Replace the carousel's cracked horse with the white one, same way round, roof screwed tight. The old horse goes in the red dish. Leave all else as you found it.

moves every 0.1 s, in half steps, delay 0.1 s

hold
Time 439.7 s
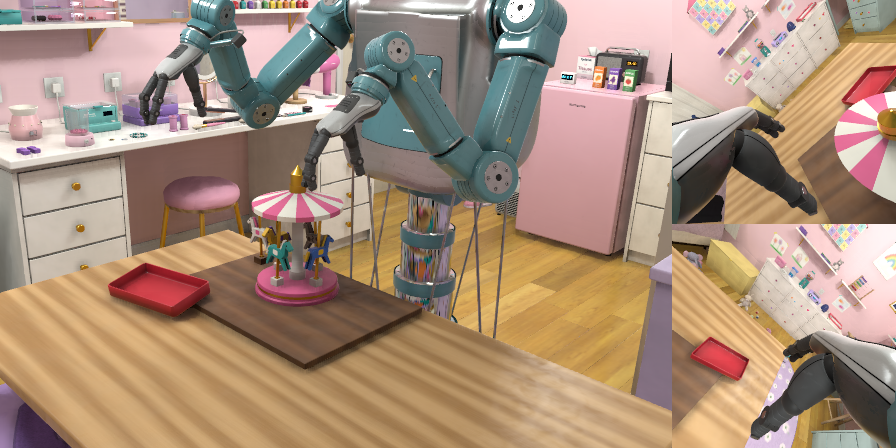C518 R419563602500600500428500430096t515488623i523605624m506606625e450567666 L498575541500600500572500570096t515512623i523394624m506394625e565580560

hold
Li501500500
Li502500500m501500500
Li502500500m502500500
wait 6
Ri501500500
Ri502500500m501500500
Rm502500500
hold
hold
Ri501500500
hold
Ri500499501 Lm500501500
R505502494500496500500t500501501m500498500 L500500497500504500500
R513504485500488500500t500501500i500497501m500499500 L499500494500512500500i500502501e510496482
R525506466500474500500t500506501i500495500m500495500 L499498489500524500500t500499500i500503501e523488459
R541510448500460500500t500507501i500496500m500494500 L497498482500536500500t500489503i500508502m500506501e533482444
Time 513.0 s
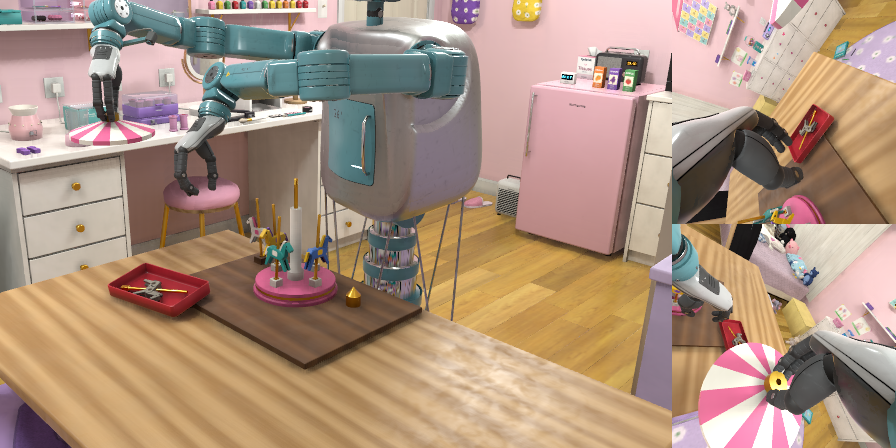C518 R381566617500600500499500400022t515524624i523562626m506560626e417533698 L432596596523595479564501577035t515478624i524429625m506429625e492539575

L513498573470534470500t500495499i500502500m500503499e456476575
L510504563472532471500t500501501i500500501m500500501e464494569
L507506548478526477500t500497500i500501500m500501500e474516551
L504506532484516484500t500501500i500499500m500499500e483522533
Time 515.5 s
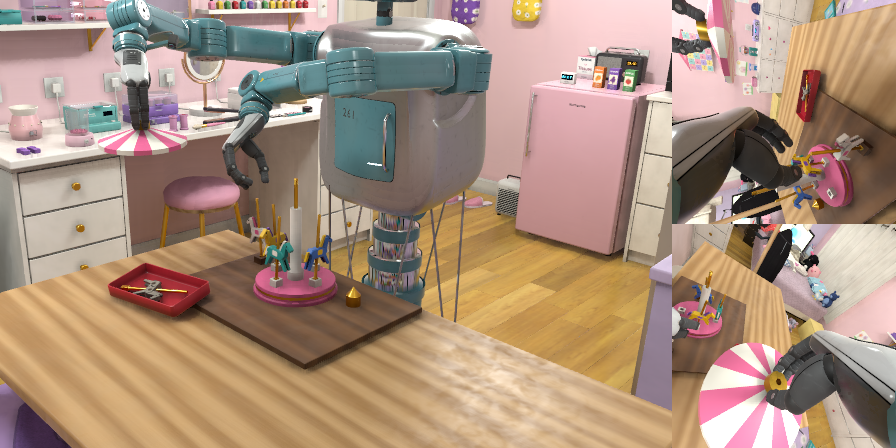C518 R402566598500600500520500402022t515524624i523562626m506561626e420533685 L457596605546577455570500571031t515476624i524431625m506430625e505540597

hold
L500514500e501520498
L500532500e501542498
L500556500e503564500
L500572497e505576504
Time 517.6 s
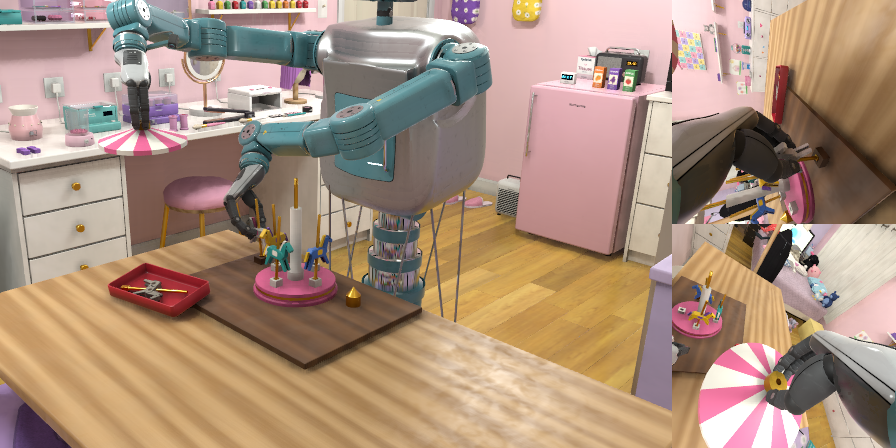C518 R402566598500600500520500402022t515524624i523562626m506560626e420533685 L457623605546577455570500572013t515469625i524441626m506440625e508569601

Lt501490498i499506499m500501499
Lt501484496i499508498m500504498
Lt502482494i498510496m499507497
L500496500
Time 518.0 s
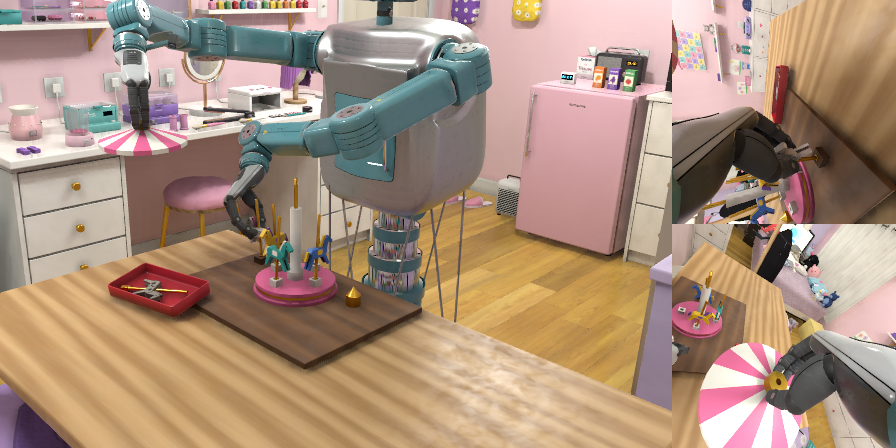C518 R402566598500600500520500402022t515524624i523562626m506560626e420533685 L457624605546577455570500572011t515467625i524442626m507441625e508569601

L500490500i498510496
L499480502
L499472502
L506466502497500500500e492462488
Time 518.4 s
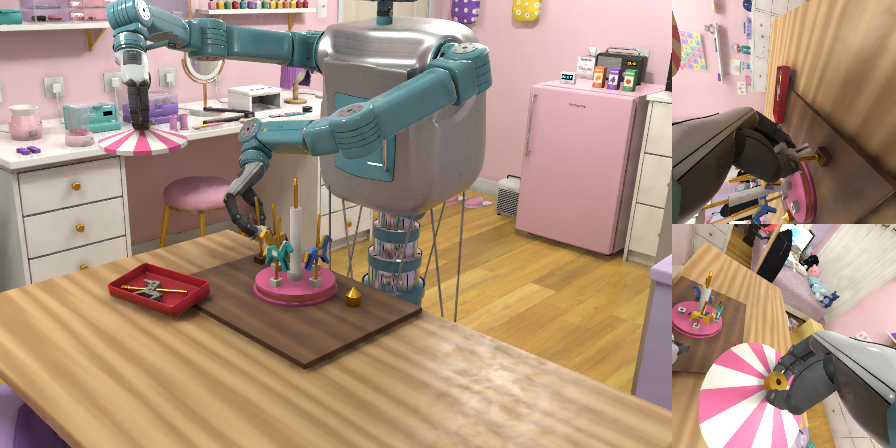C518 R402566598500600500520500402022t515524624i523562626m506560626e420533685 L457622605546577455570500572010t515467624i524442626m506441625e508568601

L523466501494500501500e491436480
L545470496490498502500e495422475
L568476494487496503500e499418476
L581484487485496503500e502420478
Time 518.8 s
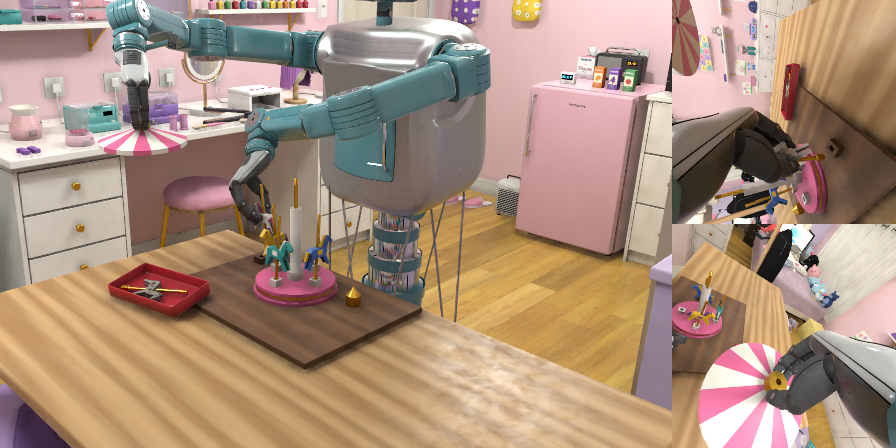C518 R402566598500600500520500402022t515524624i523562626m506560626e420533685 L461615605545575452570504571010t515467624i525442626m506441625e507557597

L586488480485496503500e504430483
L584490471485496503500e510444482
L580494457485496503500e517458480
L566500448486496501500e523474472
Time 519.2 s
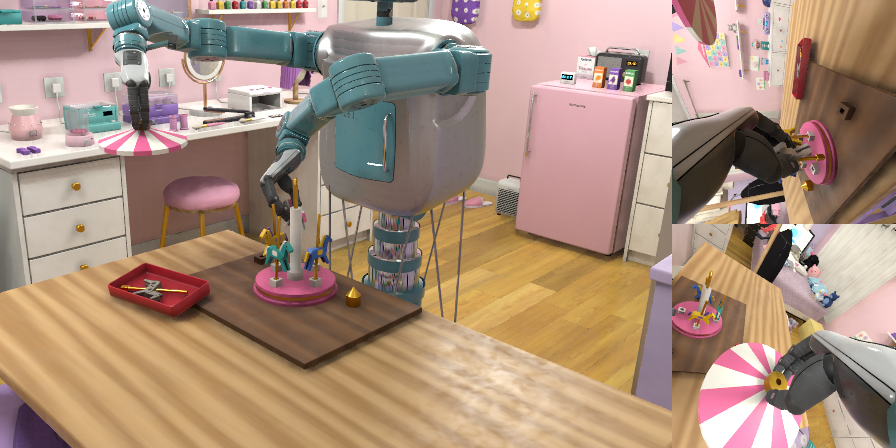C518 R402566598500600500520500402022t515524624i523562626m506560626e420534685 L478612601544571445568514572010t515467624i525442626m506441625e508543593

L550504446489498501500e524488474
L528506450492498501500e521494478
L502506457
L490506468
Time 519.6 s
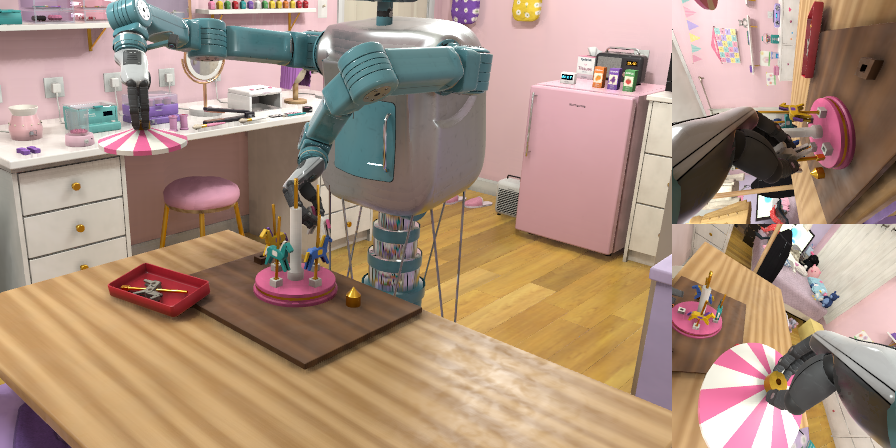C518 R402566598500600500520500402022t515524624i523562626m506560626e420533685 L489612589543567440567521571010t515467624i525442626m506441625e513539587

L487504479
L492502488
hold
L498500499
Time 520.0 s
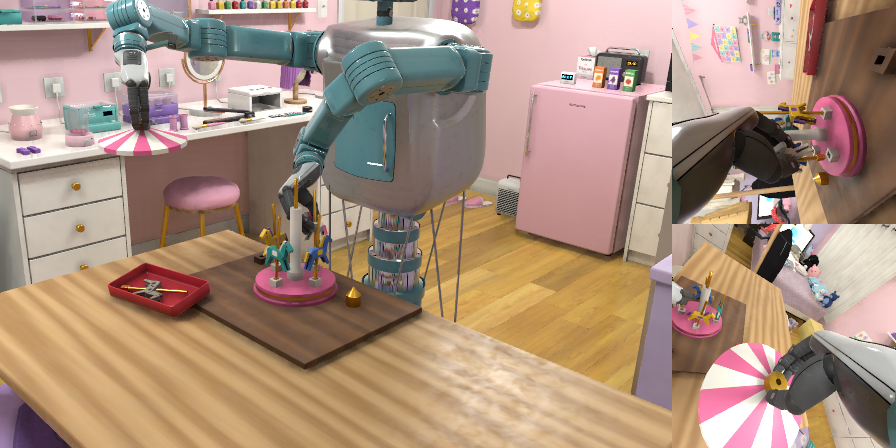C518 R402566598500600500520500402022t515524624i523562626m506560626e420533685 L487613584544567440567521571010t515467624i525442626m506441625e514538586

hold
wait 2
L499502502499500502500
L499508502497498503500
L499510502496496505500t502484495i497511496m500507497
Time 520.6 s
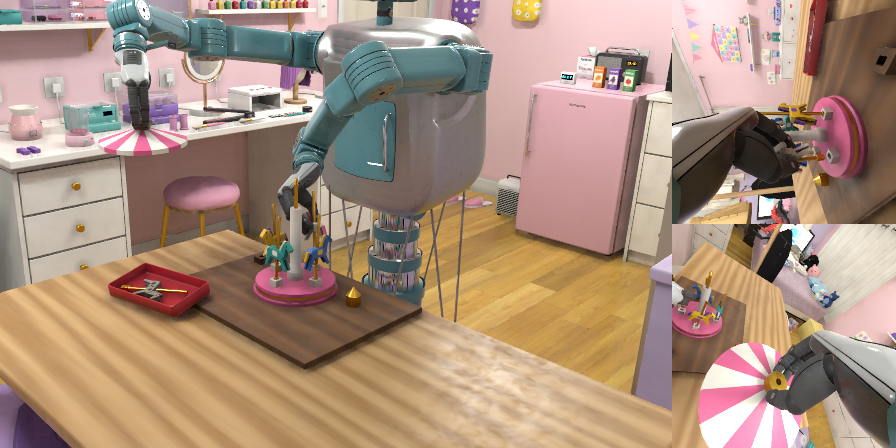C518 R402566598500600500520500402022t515524624i523562626m506560626e420533685 L486613584543567439567522571010t515467624i525442626m506441625e514539586

L499508502
L499504502
L501504506
L501502508
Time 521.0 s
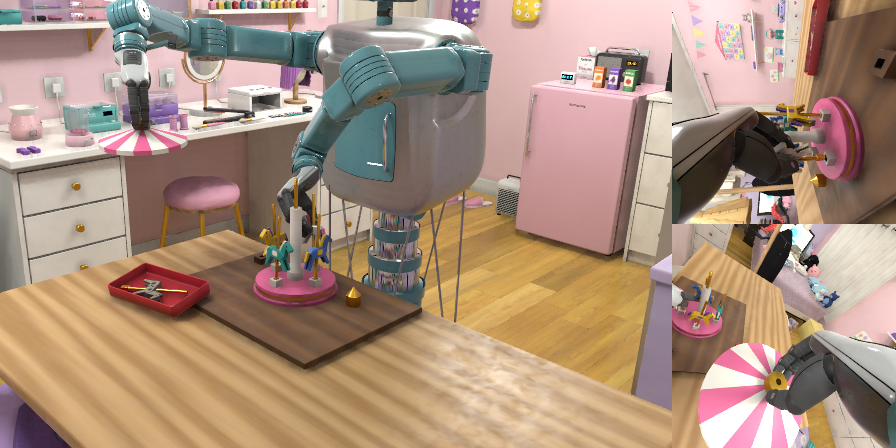C518 R402566598500600500520500402022t515524624i523562626m506560626e420533685 L486615584543567439565524572010t515467624i524443626m506441625e513541587

L501502511
L500502510
L499500504506500499500
L499500494513500500500
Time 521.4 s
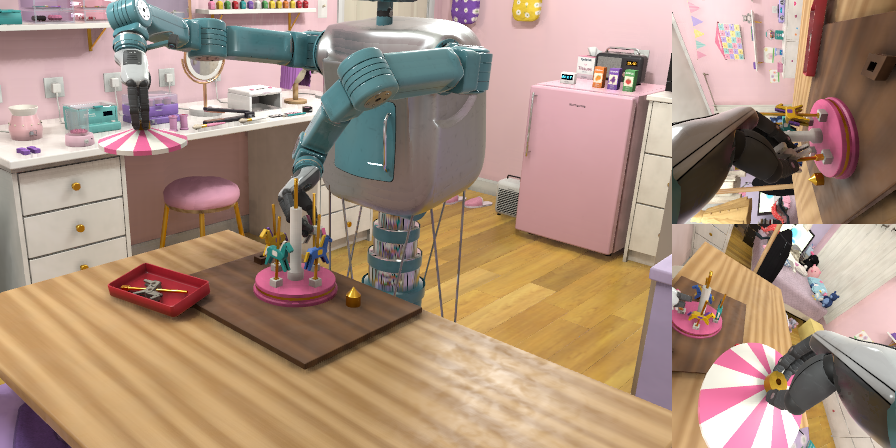C518 R402566598500600500520500402022t515524624i523562626m506560626e420533685 L486615586543566439565524572010t515467624i524442626m506441625e512542588

Rt501522494i498487495m499489495 L502500488517500501500
L501502486517500501500
L501500486517500501500
L500500487516500503500
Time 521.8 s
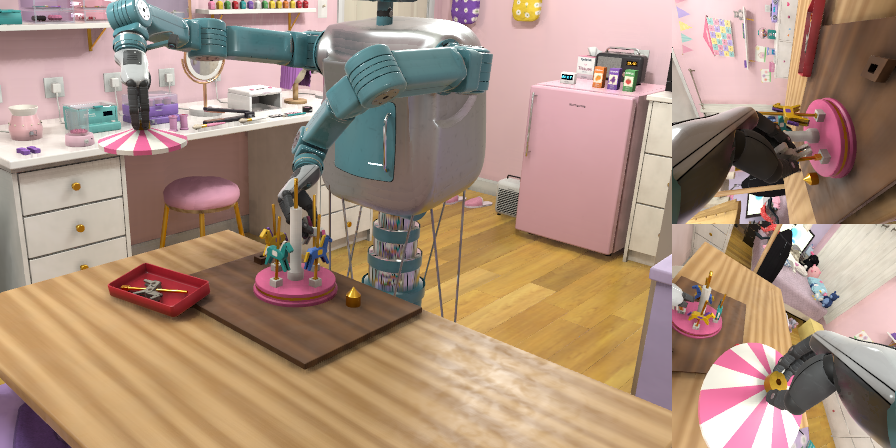C518 R402566598500600500520500402022t515524624i523561625m506560626e420533685 L486616585543572446565517574010t515467624i524443626m506442624e516539584

L500502487514500501500
L500504487513500500500
L500504487513500500500
L502506488512500502500e519490487
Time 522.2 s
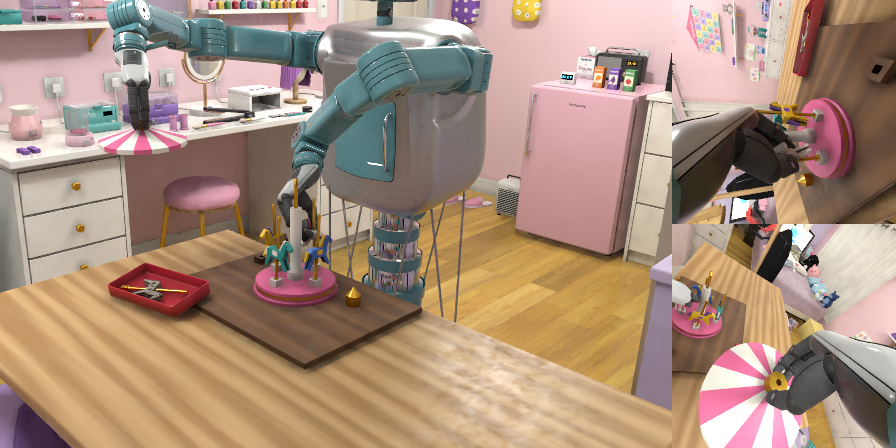C518 R402566598500600500520500402022t514523624i523561625m506560626e420533685 L486616582542578454565509576010t515467624i524443626m506442625e521537580

L502506491510500503500
hold
L500500500503500500500
hold
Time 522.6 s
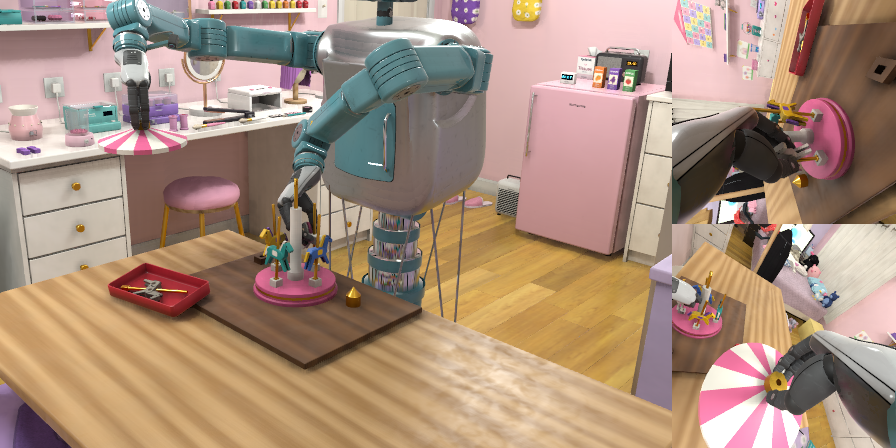C518 R402566598500600500520500402022t514523624i523561625m506560626e420533685 L486617581541581459565505576010t515467624i524443626m506442625e525536577

hold
Lt502485496i498510497m500505498
Lt501493498i499504499m500502499
L500502500t500500499i500499500m500499500
L500500500t500501500
L497496503t500501500i500498500m500498500
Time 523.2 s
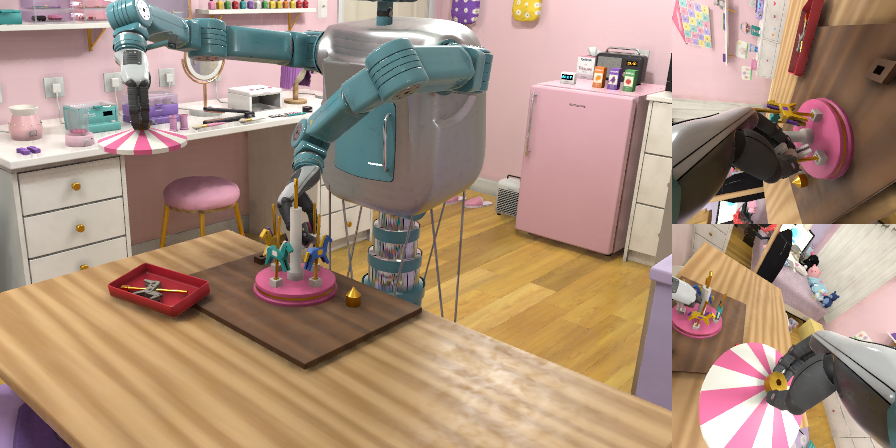C518 R402566598500600500520500402022t514523624i523561625m506560626e420533685 L486617581542581460565504576012t514468624i523442626m506441625e525536577

R503498500 L495486506t500502500i500498500m500498500
R517498496 L492468509t500503500i500496500m500496500
R534500487498500499500 L490448512t501505500i500493499m500495500
R563502477498500496500 L491428514t501503500m500495500
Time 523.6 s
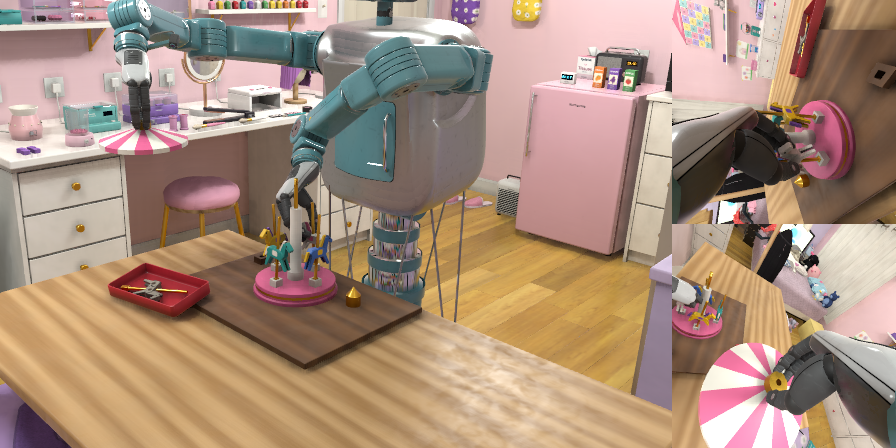C518 R403565598500600500520500402022t514523624i523561625m506560626e420533685 L485614582542581460565504576017t514471624i524439626m506438625e524535578

R589500467497500495500 L495416512t501500500i500497500m500498501e513442503
R606500463495500493500 L512416502505500504500t500501500i500497500m500498500
R612500462495498491500 L527428489511502509500t500502500i500497500m500497500
R611504460496498492500 L552458465519504518500t500504500i500496500m500496500
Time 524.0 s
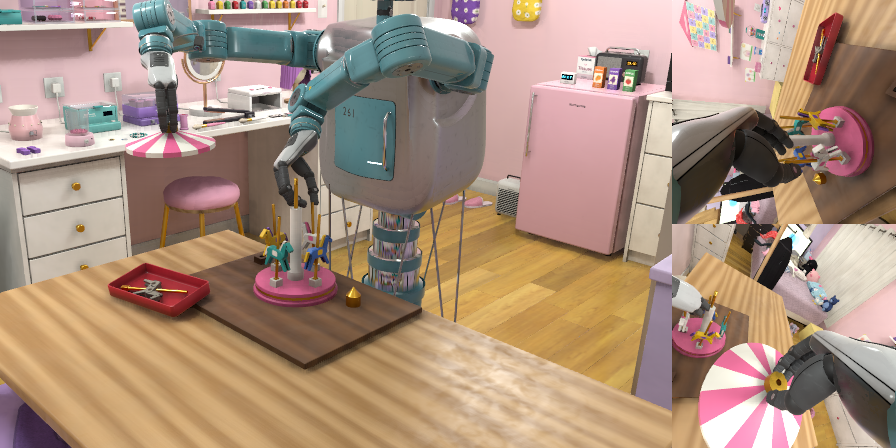C518 R420566591503600498520497402022t514523624i523561625m506560626e421534684 L485598584541582461565504576025t515473624i524433625m507434625e528524577

R611500457496500492500e521498471 L571484442526506524500t500502500i500498500m500498500
R613500458495500493500e525496466 L581508430531506528500t500505500i500496500m500495500e695520449
R613500461495500493500e529496465 L578526427533506530500t500502500i500498500m500498500e702540472
R610500461496500492500e538498461 L560550428528506529500t500504500i500496500m500496500e671556494
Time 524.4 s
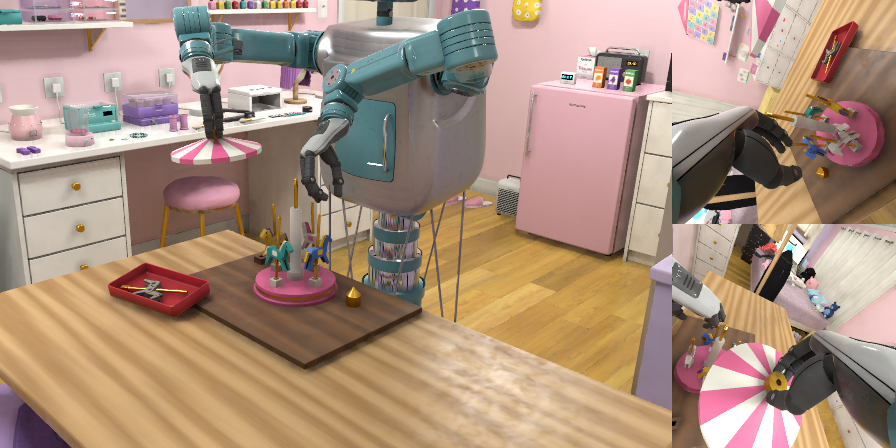C518 R443566582509599495520493402022t514523624i523561625m506560626e425535678 L497594574525593475568501574032t515477624i524429625m507429625e559523566

R609502463496500492500e540500461 L540574429524506525500i500498500m500498500e631570505
R602504462495498493500e543500460 L529588431522504521500t500503500i500497500m500497500e592570511
R591510466495498493500e541502463 L522592435519504518500t500502500e565566512
R570516475e533498473 L517586452514504514500
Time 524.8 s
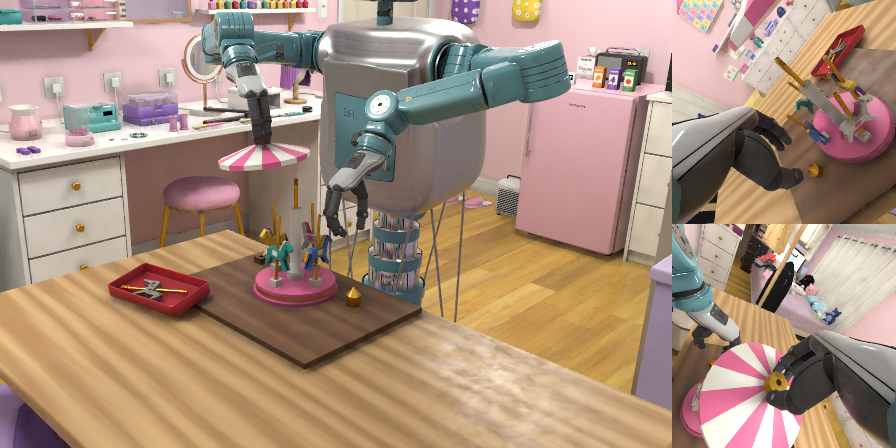C518 R466567574514599492520490403022t514523624i523561625m506560626e434534669 L506608561508599493571500571040t515480624i524426625m507426625e588535566

R548522483e524494484 L511576468508502509500
R526518490e514494493 L504554483503500505500
R511514496 L501534496
L500516500
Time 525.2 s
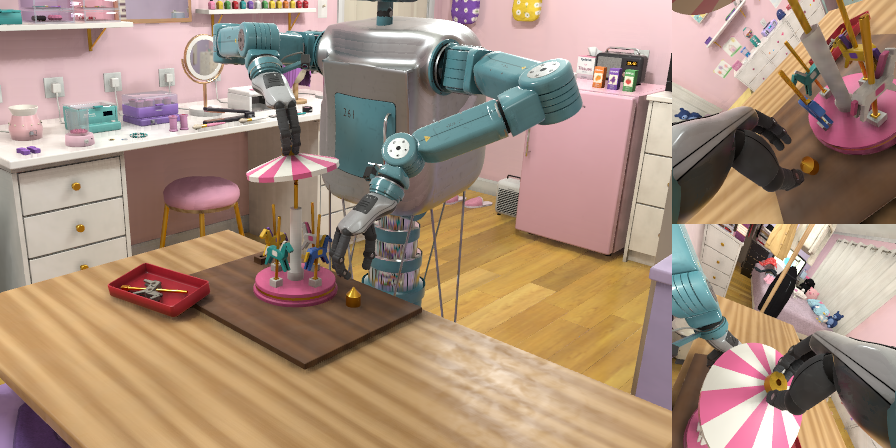C518 R477571570516598491520488403022t514523624i523561625m506560626e439534665 L508623553500600500572500569042t515481624i524424625m507424625e592543567

R500504500 L498508499
hold
hold
hold
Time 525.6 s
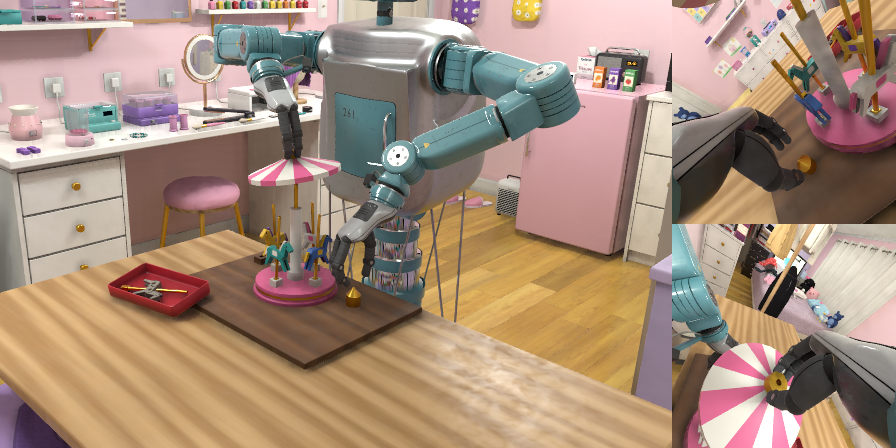C518 R478572569516598491521488403022t514523624i523561625m506560626e439534665 L508625553500600500572500570042t515481624i524424625m507424625e591544567

hold
R500502500
R500506500t503523493i498488496
R500508500500502497500
R500506500
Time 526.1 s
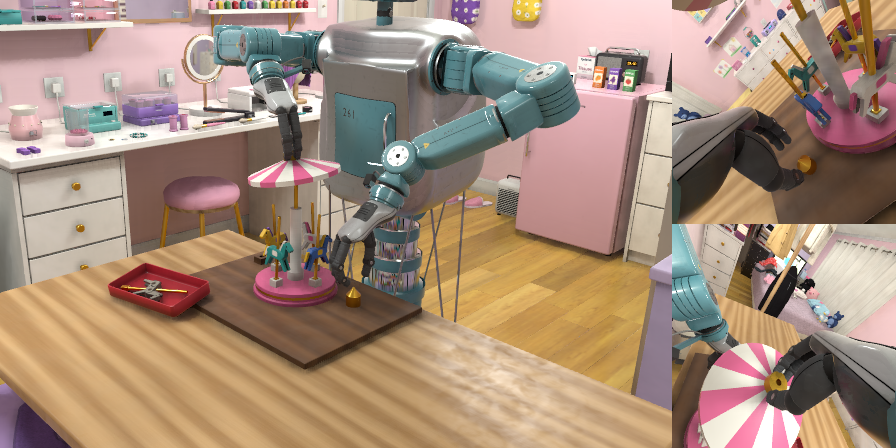C518 R478573569516598491520488403022t514524624i523561625m506560626e439535665 L508625553500600500572500570042t515481624i524424625m507424625e591544567

R502504501500500500500
R503502500
R504500498
R505500497
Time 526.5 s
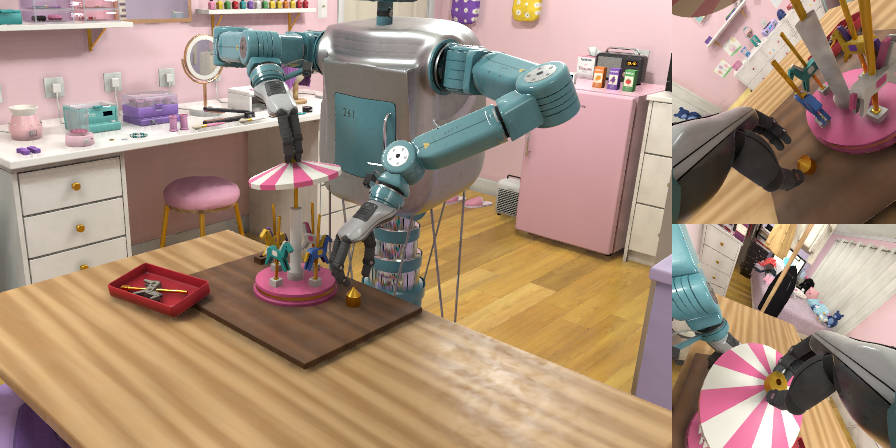C518 R478574569516598491520488403022t515524624i523562626m506560626e439535665 L508625553500600500572500570042t515481624i524424625m507424625e591544567

R507502498502500501500
R507504498504500508500
R507504498504500514500
R508506496506500515500
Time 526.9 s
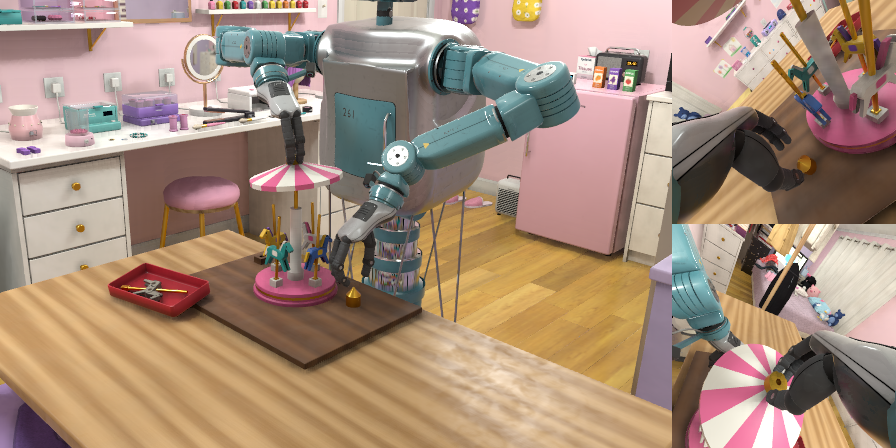C518 R479574569513599493520490403022t515524624i523562626m506560626e441535663 L508625553500600500572500570042t515481624i524424625m507424625e591544567

R507508498507500516500
R508508496507500516500
R507506498505500512500
hold
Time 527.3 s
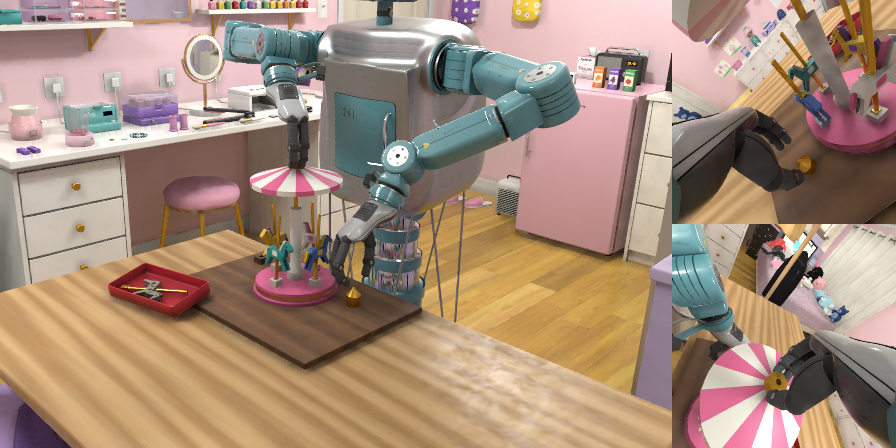C518 R480576568502600498521497402022t515524624i523562626m506560626e446532660 L508625553500600500572500570042t515481624i524424625m507424625e591544567

hold
hold
R498516499 L502512501
R498534499498498499500 L500528503t500499500i500502500m500502500
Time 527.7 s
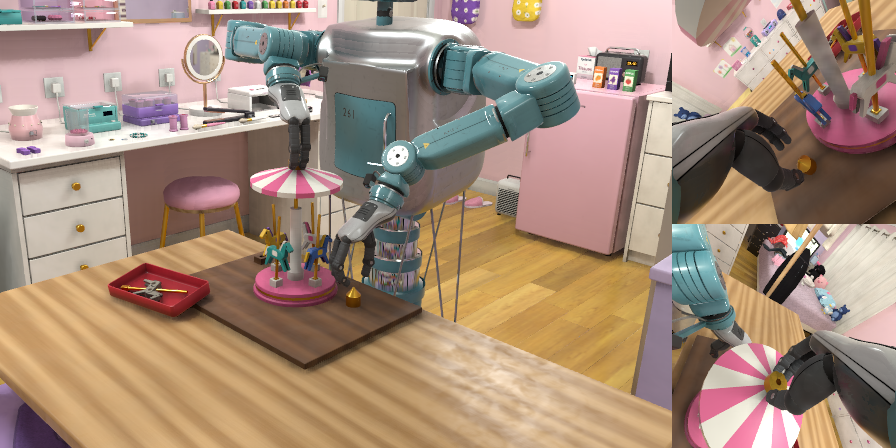C518 R480576568500600498521498402022t515524624i523562626m506560626e447532660 L508625553500600500572500570042t515481624i524424625m507424625e591544567

R497548500498496499500 L499542502t501495500
R497548500500496497500 L497548500t500498500m500502500
R500538500500498497500 L499540502t500496500i500502500m500502500
R500524500t501517496i499490497m500493497 L500526500t501492498i500504499m500504499
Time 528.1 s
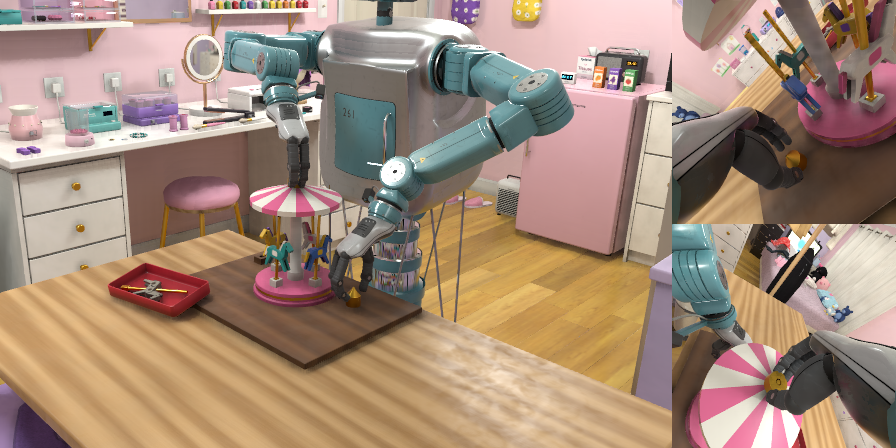C518 R480586568502600498523497403022t515524624i523562626m506560626e446537660 L508634553500600500572500570037t515478624i524426625m507427625e588547566

Rt500506499i500497499m500497499 L500512500t500496500i500504500m500504500
Rt500499500i500501500m500501500 Lt500497500i500504500m500504500
Rt500499500m500501500 Li500503501m500504501
R500500500t500499500i499502500m500502500 Lt500497500i500504500m500504500
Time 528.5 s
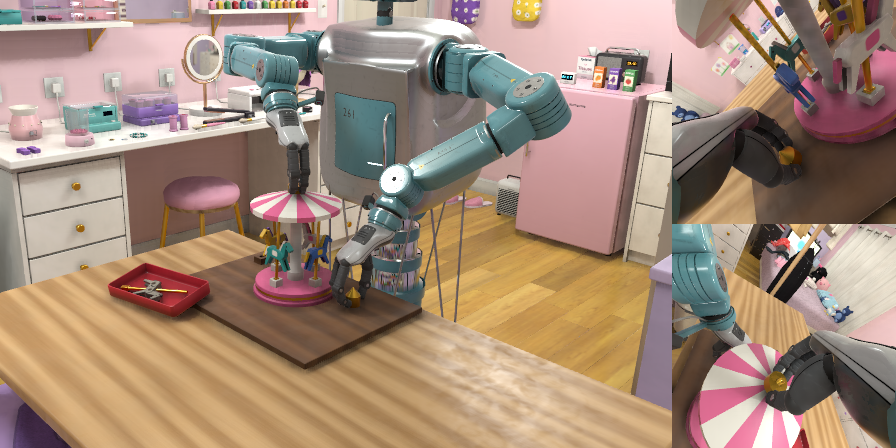C518 R480588568502600497523497403025t515522624i524563626m506561626e445539660 L508636553500600500572500570027t515473624i524431625m506431625e587549566

R500488500t500498500i499502500m500502500e501488498 Li500505500m500505500
R500474500t500495500i500507500m500507500e502478501 Lt500497500i500505500m500505500
R497456503t500491500i500513499m500515499 L502492501t500499500i500501500m500501500
R492446509t500494500m500512499 L502478501500496500500t500492498i500503499m500503498
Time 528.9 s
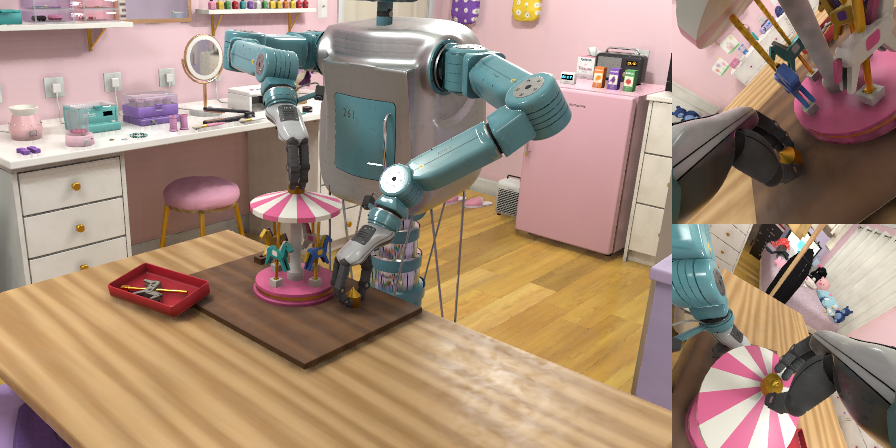C518 R480584568502600497523497403034t515518624i523568626m506567626e446537660 L508636553500600500572500570023t515473625i524435626m507435626e587549566

R476452532t501499501i500506500 L500450500503488500500t501486496i499505498m500505497
R457466555502500501500t501502500m501502500 L498420499503478500500t501484495i499506498m499506497
R438480578502502501500e420478566 L498394499504466501500i499507498m499507498
R429490592e415482580 L500378500504456501500i499508498e506454499
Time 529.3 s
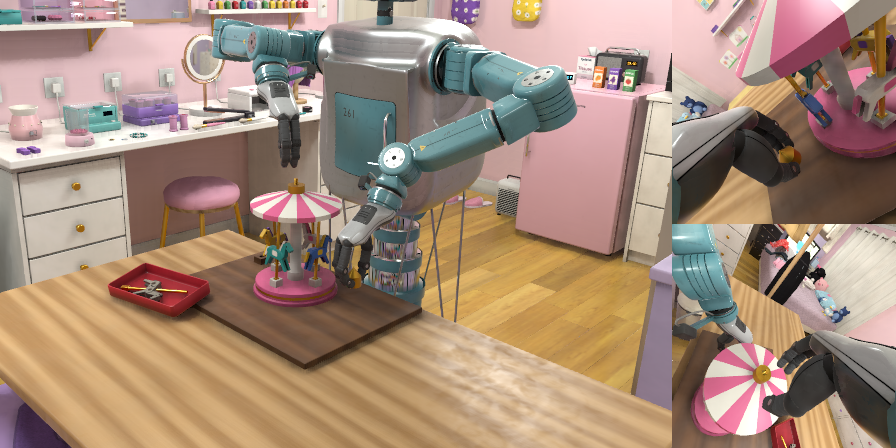C518 R474575577501600497523497403046t515516624i523577626m506576625e439532665 L508624553500600501563499577020t515470624i524435625m506435625e590545567

R425496597503502500500t500501500 L501372498506452499500
R424496598504502501500 L498372499506452499500
R425494597 L496380502506450499500
R425494597e444496602 L489392507507446501500
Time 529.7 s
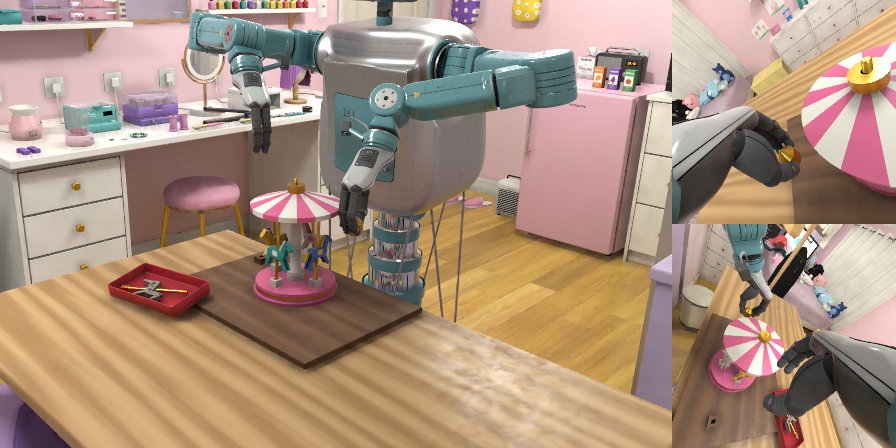C518 R459574597501600498521498402045t515517624i523577626m507577625e422529683 L508598553497600505534496594020t515470623i524435625m506436625e590537567

R425496597503502500500 L477416512507442501500
R426496592 L466438516507436501500
R442498574504502501500 L459456521508432499500e402460496
R461500551 L454464524508432499500e401462501
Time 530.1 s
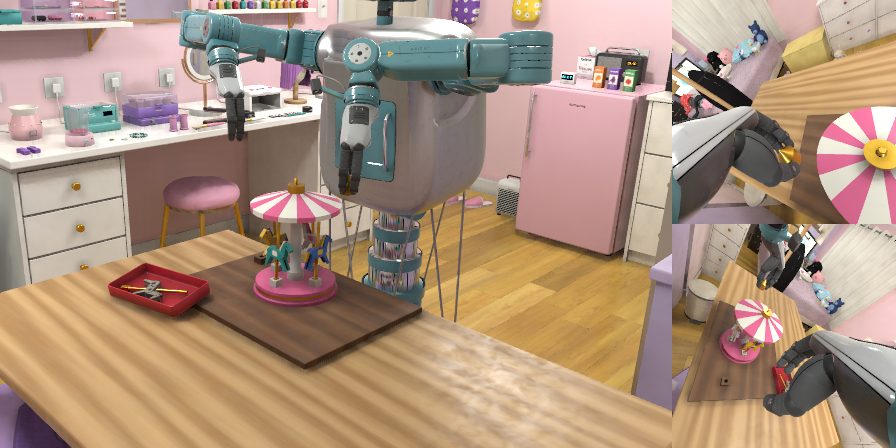C518 R444573616500600499520499402045t515517624i523577626m507577625e412530705 L503582556493599508492491599020t515470623i524435625m506436625e579528565

R481500526 L451472524507434501500e397468508
R492500509 L449482528507434501500e399462518
L443492531507436501500e400452529
L442498532507438501500e404452537
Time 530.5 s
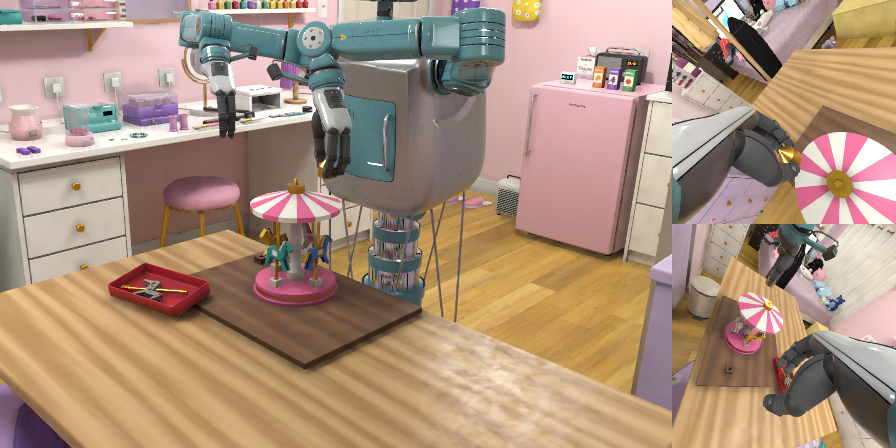C518 R440573621500600500520500402045t515517624i523577626m507577625e410530712 L492577562489599510447485583020t515470623i524435625m506436625e558521567

L447506529504448501500e415474534
L457510524504460501500e437490526
L473514514503476500500e459496518
L488510505502488501500e481494510
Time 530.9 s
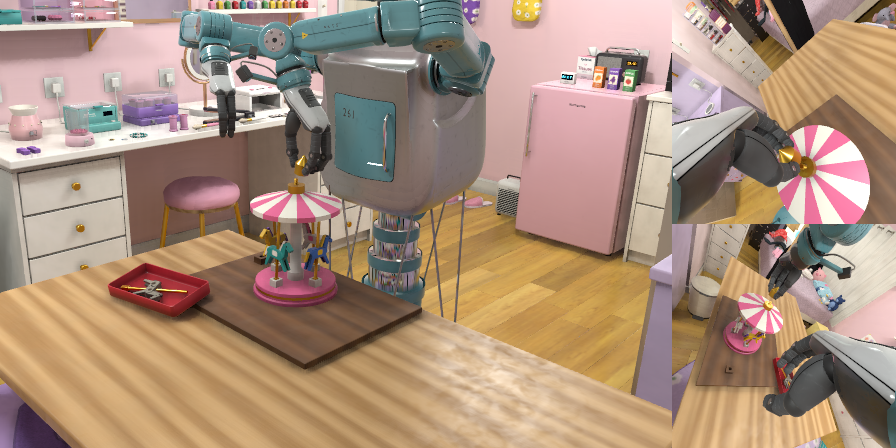C518 R440573621500600500520500402045t515517624i523577626m507577625e410530712 L482578568485598509422483560020t515470623i524435625m506436625e541514574

hold
hold
hold
hold
L500502500
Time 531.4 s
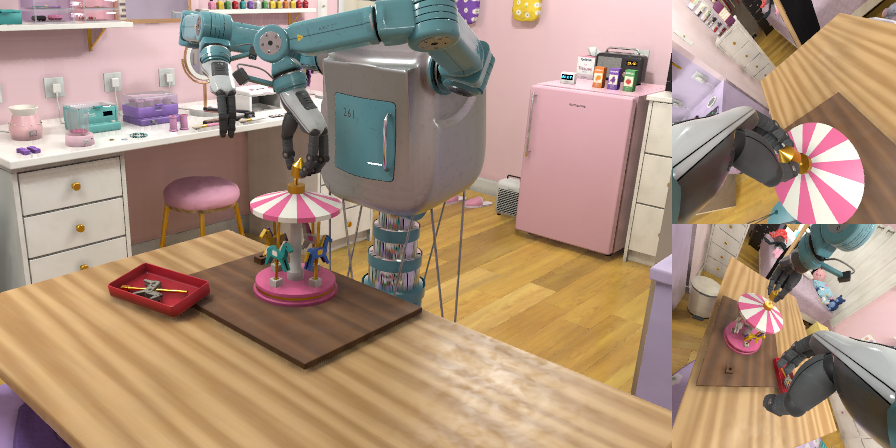C518 R440573621500600500520500402045t515517624i523577626m507577625e410530712 L481579568484598509420482557020t515470623i524435625m506436625e539513575

L500504503494500501500
L499508507489498501500
L498508506489498501500
L497506503
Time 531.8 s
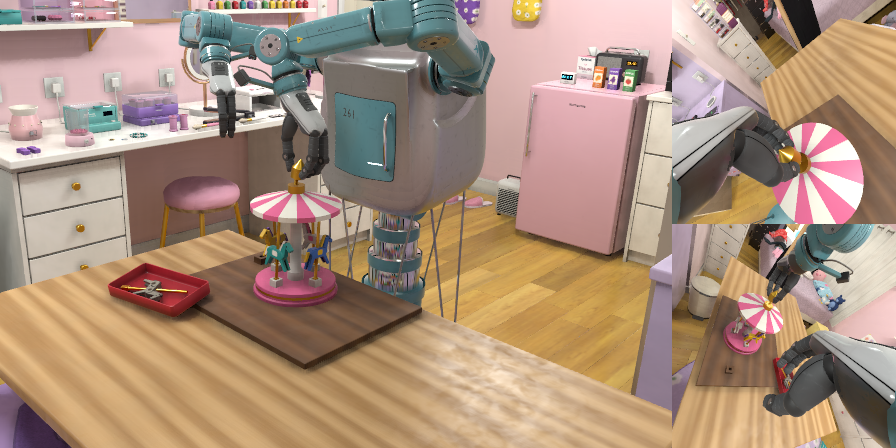C518 R440573621500600500520500402045t515517624i523577626m507577625e410530712 L481580569484599504420484558020t515470623i524435625m506436625e538513576

L499504502497500500500
L499504502t502487497i498509498m500508497
L497502503
L496502502
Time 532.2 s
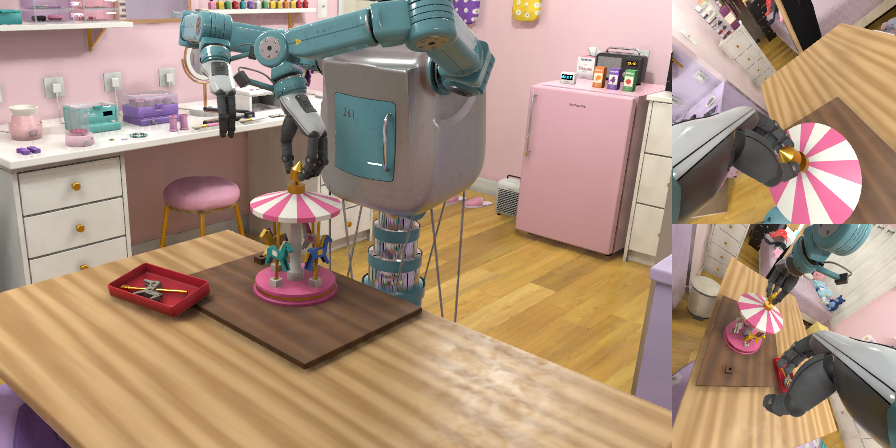C518 R440573621500600500520500402045t515517624i523577626m507577625e410530712 L481581569483599502420485558020t515470624i524435626m506436625e537513576

L495502503498500496500
L495502503493500486500
L495504503490500481500
L493506502487500479500
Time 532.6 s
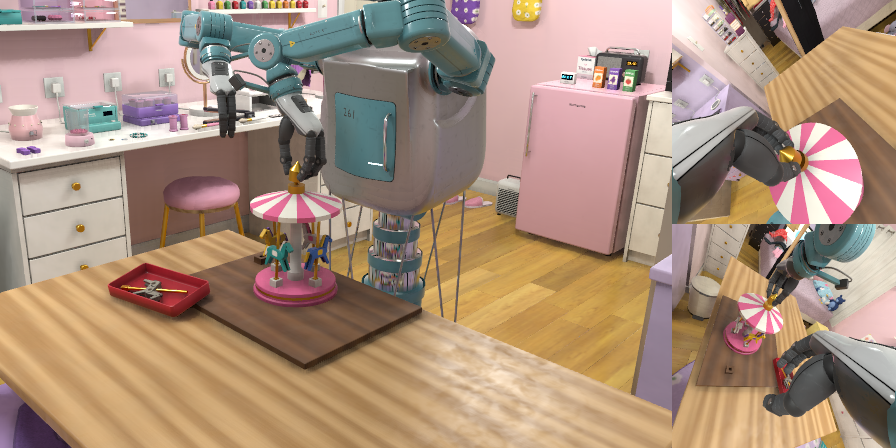C518 R440573621500600500520500402045t515517624i523577626m507577625e410530712 L480581569490599499419492558020t516471624i523436626m506436625e534514577

L496506502490500484500
L499508502495500491500
L500508500
hold
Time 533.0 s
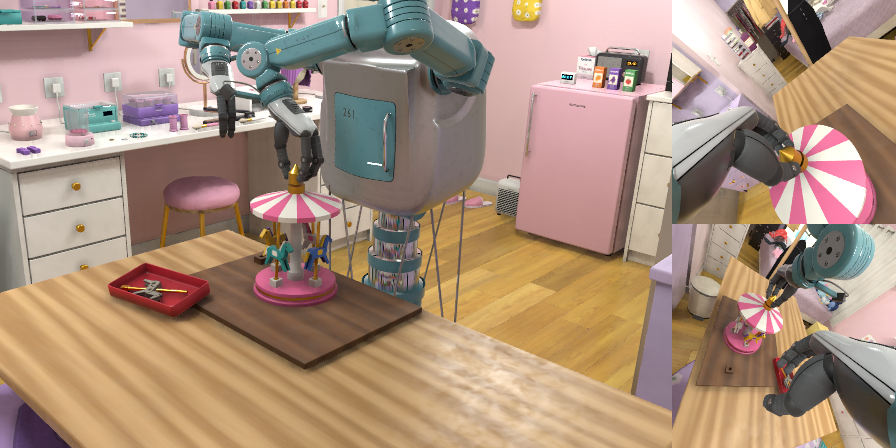C518 R440573621500600500520500402045t515517624i523577626m507577625e410530712 L480583570499600493419504558020t516471624i523436626m506437625e528515581

hold
L500504500502524501500t501485496i499509497
L500504500502550501500e530478491
L501504498500580500500
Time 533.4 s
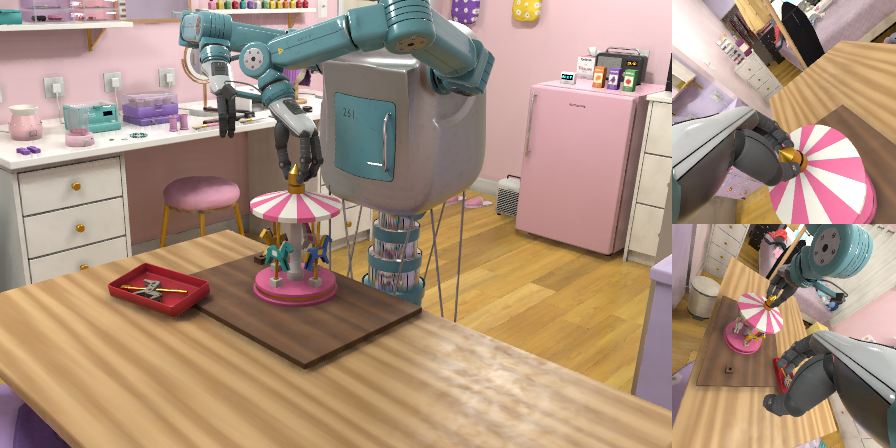C518 R440573621500600500520500402045t515517624i523577626m507577625e410530712 L480583570498600493426503567019t516470624i524436625m506437625e528515581

L503504497500602500500
L503504497500614500500
L503504497503616500500e602494465
L503504497501616498500
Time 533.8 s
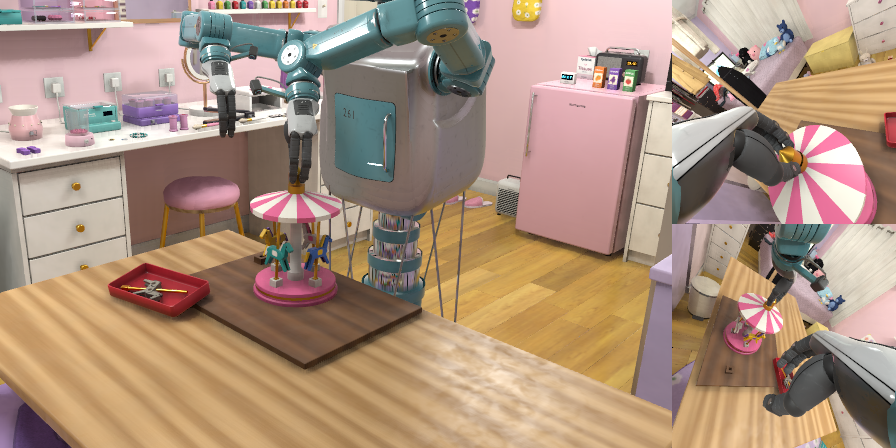C518 R440573621500600500520500402045t515517624i523577626m507577625e410530712 L480583570494600496488504599019t516471624i524436625m506437625e542510576

L503504497500618500500e618516470
L503504497502618501500e622538471
L503504497502614501500
L503504497502602501500t500484495m501505498
